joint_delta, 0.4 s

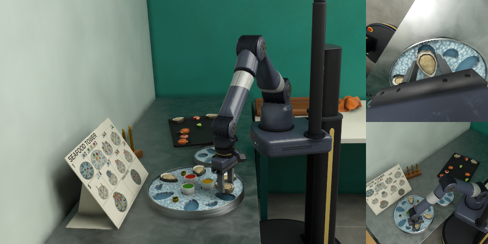R joints -54 56 72 0 52 -84, 373 429 74, 0 0 -100, 68 74 0, 49. Torso joints 543. Base. Camera 588 1719 761, -6 -95 -32, -99 8 -7

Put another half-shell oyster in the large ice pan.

R499522503500475501495 B500500500
